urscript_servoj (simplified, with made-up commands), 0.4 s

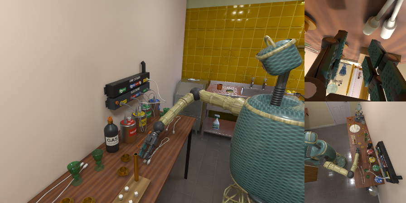R joints 91 34 69 106 -73 -19 -26, 720 113 55, 12 79 -60, -99 16 0, 36. Torso joints 683. Base. Camera 257 916 804, 42 -84 -35, -89 -45 1
servoj([1.5806, 0.5974, 1.2057, 1.8435, -1.2782, -0.3295, -0.4579])
rq_move(173)
set_torso([0.683])
set_base([0.000, 0.000, 0.0000])

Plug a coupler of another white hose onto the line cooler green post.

servoj([1.6791, 0.5687, 1.1026, 1.8764, -1.3472, -0.3309, -0.3214])
set_torso([0.686])
set_base([0.000, 0.000, -0.0001])
